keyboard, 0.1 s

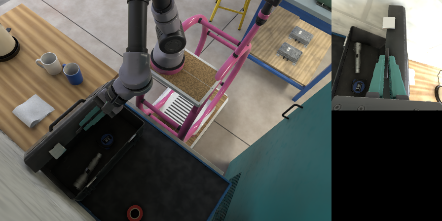R -204 738 311, -68 64 -36, -71 -44 56, 8. Camera 2014, 7 89 45, 100 -8 0

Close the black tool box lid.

> d10 f10 s8 i2 j3 x8
